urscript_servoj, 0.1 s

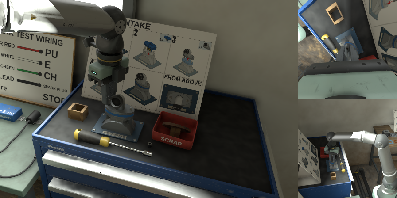R joints 28 14 -2 90 1 76 -98, 462 -241 106, 0 0 -100, 92 -39 0, 17. Torso joints 431. Camera -94 -447 522, 81 13 -57, 23 -97 11
servoj([0.4888, 0.2436, -0.0372, 1.5758, 0.0106, 1.3257, -1.7023])
rq_move(216)
set_torso([0.431])

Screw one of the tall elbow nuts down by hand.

servoj([0.5361, 0.2434, 0.0219, 1.5918, -0.0085, 1.3058, -2.1671])
